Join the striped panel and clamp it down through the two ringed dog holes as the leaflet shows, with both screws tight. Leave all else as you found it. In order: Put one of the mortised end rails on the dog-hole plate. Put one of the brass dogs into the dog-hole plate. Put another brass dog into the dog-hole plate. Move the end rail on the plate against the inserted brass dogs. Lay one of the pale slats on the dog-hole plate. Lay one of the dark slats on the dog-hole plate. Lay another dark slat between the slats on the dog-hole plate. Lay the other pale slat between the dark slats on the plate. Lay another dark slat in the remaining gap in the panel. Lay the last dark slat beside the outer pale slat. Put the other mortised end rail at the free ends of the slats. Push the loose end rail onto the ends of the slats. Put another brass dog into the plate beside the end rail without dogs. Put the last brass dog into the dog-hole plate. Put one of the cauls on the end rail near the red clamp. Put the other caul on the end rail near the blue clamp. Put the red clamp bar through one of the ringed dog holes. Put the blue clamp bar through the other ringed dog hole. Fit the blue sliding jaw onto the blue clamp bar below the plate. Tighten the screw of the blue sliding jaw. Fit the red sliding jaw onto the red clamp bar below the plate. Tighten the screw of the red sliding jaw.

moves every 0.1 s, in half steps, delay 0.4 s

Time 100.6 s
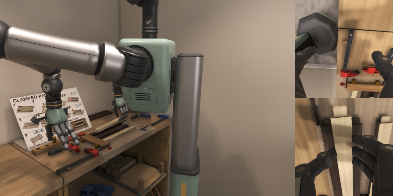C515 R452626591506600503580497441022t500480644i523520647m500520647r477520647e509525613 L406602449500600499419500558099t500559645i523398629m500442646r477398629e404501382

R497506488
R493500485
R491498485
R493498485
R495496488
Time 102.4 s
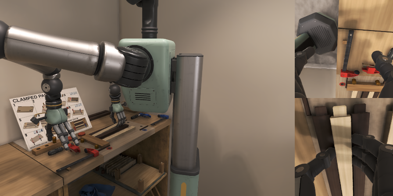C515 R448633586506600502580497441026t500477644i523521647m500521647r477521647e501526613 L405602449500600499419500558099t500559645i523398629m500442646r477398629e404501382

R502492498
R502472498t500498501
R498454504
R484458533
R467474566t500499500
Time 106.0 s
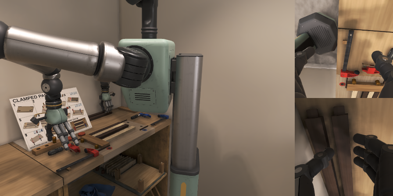C515 R416633653499600502578502438032t500474645i523524647m500524647r477524647e466532602 L405602449500600499419500558099t500559645i523398629m500442646r477398629e404501382

hold
hold
Rt500504500i500496500m500496500r500496500
Rt500505500i500494500m500495500r500495500
Rt500505500m500495500r500495500
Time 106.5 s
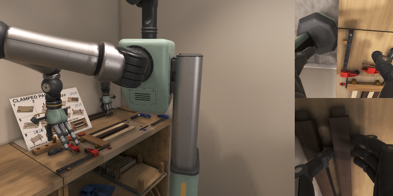C515 R417637652499600502578502438032t500474645i523524647m500524647r477524647e468534602 L405602449500600499419500558099t500559645i523398629m500442646r477398629e404501382

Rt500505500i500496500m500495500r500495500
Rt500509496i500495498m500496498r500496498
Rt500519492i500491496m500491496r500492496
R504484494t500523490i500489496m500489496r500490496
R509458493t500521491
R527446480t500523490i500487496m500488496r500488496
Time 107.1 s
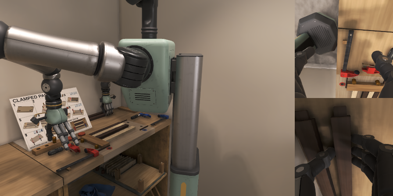C515 R417637652499600502578502438025t500477645i523520647m500520647r477520647e467534602 L405602449500600499419500558099t500559645i523398629m500442646r477398629e404501382

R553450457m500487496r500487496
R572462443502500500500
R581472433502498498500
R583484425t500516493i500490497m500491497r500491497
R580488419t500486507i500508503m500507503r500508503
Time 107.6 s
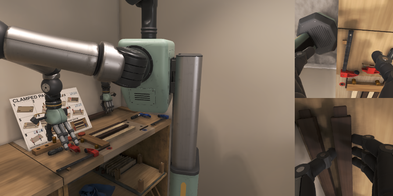C515 R419630650499600502578503438022t500479644i523519646m500519646r477519646e475529607 L405602449500600499419500558099t500559645i523398629m500442646r477398629e404501382

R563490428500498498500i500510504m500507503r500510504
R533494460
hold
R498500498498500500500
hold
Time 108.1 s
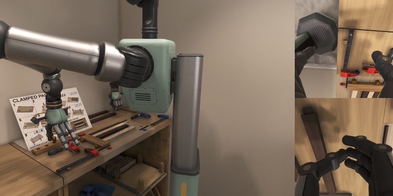C515 R442623631500600505579503439002t500493640i523511644m500512645r477511644e509524613 L405602449500600499419500558099t500559645i523398629m500442646r477398629e404501382

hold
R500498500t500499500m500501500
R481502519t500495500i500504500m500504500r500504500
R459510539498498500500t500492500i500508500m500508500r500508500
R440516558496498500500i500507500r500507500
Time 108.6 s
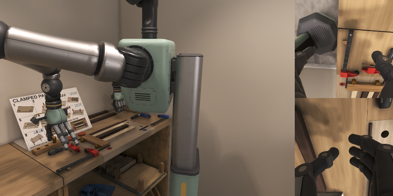C515 R444623628500600505579503439017t500482645i523517646m500517646r477517646e510524613 L405602449500600499419500558099t500559645i523398629m500442646r477398629e404501382

R429518567496498500500
R438516560496498500500
R457510543498498500500
R480502523
hold
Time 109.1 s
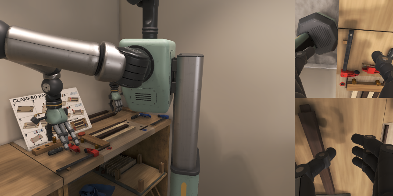C515 R436626636500600502580501440029t500476645i523523647m500523646r477523646e499525613 L406602449500600499419500558099t500559645i523398629m500442646r477398629e404501382

hold
R502496498
hold
R500502498
R500518494
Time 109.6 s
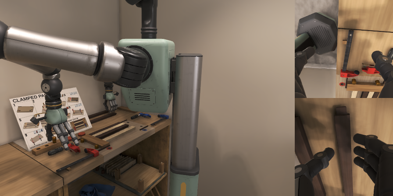C515 R425629646501600500581499441033t500474645i523524647m500525646r477525646e482528609 L405602449500600499419500558099t500559645i523398629m500442646r477398629e404501382

R499532490500498498500
R501532492
R500522496
R502514498
R500506498
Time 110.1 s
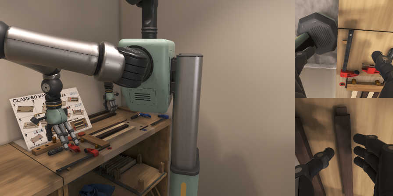C515 R425631646501600500581500441033t500474645i523524647m500525646r477525646e482529609 L405602449500600499419500558099t500559645i523398629m500442646r477398629e404501382

hold
hold
hold
R502500498
R502502498
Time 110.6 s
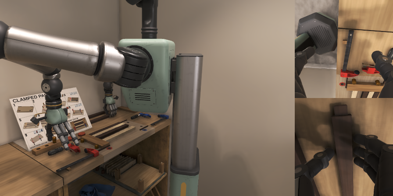C515 R425637646501600500581499442033t500474645i523524647m500525646r477525646e479532608 L405602449500600499419500558099t500559645i523398629m500442646r477398629e404501382

R502504496
R502504496
R502502496
R502496496
hold
hold
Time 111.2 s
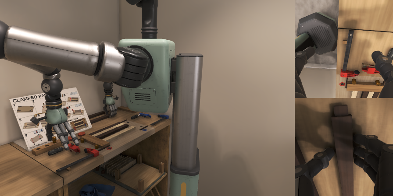C515 R425638646501600500581499442033t500474645i523524647m500525646r477525646e478533607 L405602449500600499419500558099t500559645i523398629m500442646r477398629e404501382

hold
hold
hold
R502494498t500503500i500497500m500497500r500497500
Rt500504500i500495500m500495500r500496500
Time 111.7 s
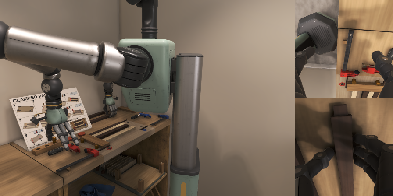C515 R425638645501600500581499442033t500474645i523524647m500525646r477524646e478532607 L405602449500600499419500558099t500559645i523398629m500442646r477398629e404501382

R502494498i500495500r500496500
Rt500504500i500495500m500495500r500496500
Rt500499500i500495500m500495500r500496500
Ri500499500m500501500r500495500
Rt500509497i500496498m500496498r500497499
R502494496t500521493i500492497m500491497r500493498
R504474494t500528488i500487495m500487495r500489495
